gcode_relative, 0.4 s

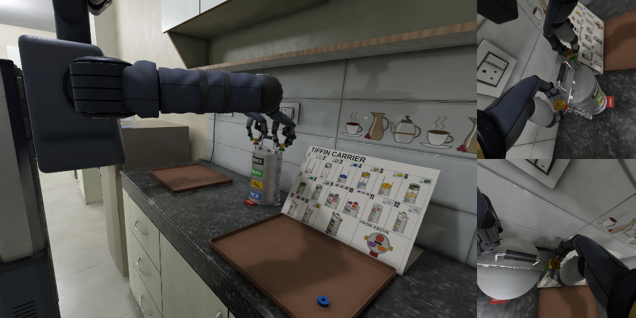R 703 -108 268, 0 0 -100, 92 -39 0, 19, tips 14 30 124, 24 65 125, 6 64 125, -10 42 57, -22 41 51. L 707 48 269, 0 0 -100, -60 80 0, 19, tips 16 -29 124, 24 -64 125, 7 -63 124, -10 -42 57, -22 -41 52. Base. Camera -26 -743 426, 61 76 -23, 78 -62 4

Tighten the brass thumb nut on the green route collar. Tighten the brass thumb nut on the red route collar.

T1 G91 G1 X0.3 Y-0.2 Z0.4 A0.2 B-0.2 C-15.8 S4.1
T1 M100 (little) -0.5 1.3 -1.1
T2 G91 G1 X0.6 Y-0.4 Z0.4 A0.0 B-0.1 C-1.1 S4.2
T2 M100 (thumb) -0.1 -1.1 -0.2
T2 M100 (ring) -0.1 -1.1 -0.9
T2 M100 (little) -0.4 -1.3 -1.2
